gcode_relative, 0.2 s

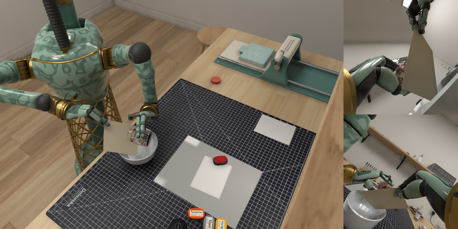R 416 127 923, 33 67 -66, 46 50 73, 0, tips 13 36 105, 15 45 106, 5 38 53. L 464 232 886, 94 -18 -28, -26 11 -96, 47, tips 13 -11 105, 17 -73 108, 4 -69 106. Camera 994 231 1549, -67 12 -73, 20 98 -1

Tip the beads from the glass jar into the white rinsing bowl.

T1 G91 G1 X0.0 Y0.0 Z0.0 A0.0 B0.0 C0.0 S0.3
T2 G91 G1 X-1.0 Y-0.7 Z0.7 A6.4 B-3.2 C-0.1 S32.6
